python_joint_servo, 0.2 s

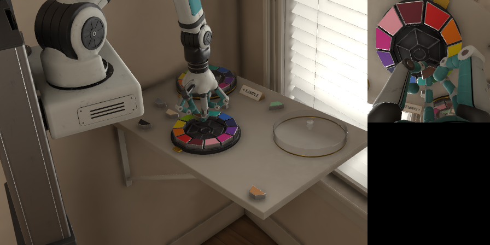R joints -34 53 112 0 15 -45, 431 253 51, 0 0 -100, 18 98 0, 22, tips 0 -19 147, 26 -9 108, 11 16 147, -11 16 147, -25 -9 108. Torso joints 874. Base. Camera -103 -1139 956, 27 80 -53, 93 -37 -8
arm.servo_j([-0.598, 0.920, 1.958, -0.005, 0.263, -0.784])
arm.gripper.move(0.022)
arm.move_thumb(0.000, -0.019, 0.147)
arm.move_index(0.026, -0.009, 0.108)
arm.move_middle(0.011, 0.016, 0.147)
arm.move_ring(-0.011, 0.016, 0.147)
arm.move_little(-0.025, -0.009, 0.108)
torso.move(0.874)
base.move(0.000, 0.000, 0.000)

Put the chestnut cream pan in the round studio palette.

arm.servo_j([-0.598, 0.938, 1.948, -0.005, 0.256, -0.781])
arm.gripper.move(0.007)
arm.move_thumb(0.000, -0.007, 0.141)
arm.move_index(0.026, -0.009, 0.109)
arm.move_middle(0.008, 0.007, 0.144)
arm.move_ring(-0.008, 0.008, 0.143)
arm.move_little(-0.026, -0.008, 0.109)
